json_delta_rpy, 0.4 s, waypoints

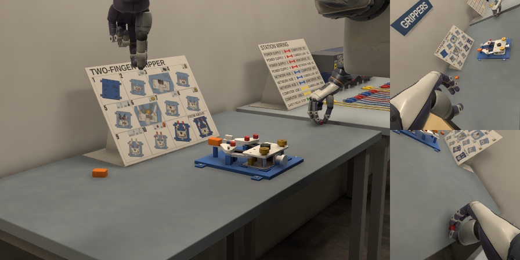R 514 -485 818, 0 0 -100, 63 77 0, 9, tips 15 34 125, 24 57 126, 7 58 126, -9 40 62, -21 39 56. L 339 500 1130, 0 0 -100, -82 57 0, 29, tips 15 -25 124, 24 -69 125, 7 -69 125, -10 -41 66, -21 -39 59. Base. Camera -419 1133 1233, 68 -70 -24, -72 -69 -2

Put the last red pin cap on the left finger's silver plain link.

{"right": {"position": {"x": -1.2, "y": 14.3, "z": 45.5}, "grip": 0.00, "thumb": {"thumb_x": 0.1, "thumb_y": 4.0, "thumb_z": -0.9}, "index": {"index_x": 0.4, "index_y": -1.5, "index_z": -0.6}, "middle": {"middle_x": -0.1, "middle_y": -1.7, "middle_z": -0.7}, "ring": {"ring_x": -0.1, "ring_y": 0.1, "ring_z": -0.1}, "little": {"little_x": 0.2, "little_y": 0.0, "little_z": -0.1}}, "left": {"position": {"x": -0.1, "y": 0.0, "z": 0.1}, "rotation": {"roll": 0.1, "pitch": 0.0, "yaw": -0.1}, "thumb": {"thumb_x": 0.2, "thumb_y": -0.1, "thumb_z": 0.0}, "index": {"index_x": 0.0, "index_y": 0.1, "index_z": 0.0}, "middle": {"middle_x": -0.2, "middle_y": -0.2, "middle_z": 0.0}, "ring": {"ring_x": 0.0, "ring_y": 0.0, "ring_z": 0.2}, "little": {"little_x": 0.3, "little_y": 0.0, "little_z": 0.0}}, "base": {"forward": 0.0, "left": 0.1, "turn_left": 0.0}}
